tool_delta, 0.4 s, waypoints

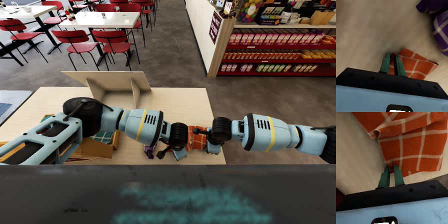R 202 610 249, 0 100 6, 14 -6 99, 13. L 38 610 223, 0 100 5, -40 -5 92, 13. Base. Head 0 52. Camera 623, 0 78 62, 100 0 0

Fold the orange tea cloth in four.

R500500501500500500495 L500500502500500500495 B500500500 E499500
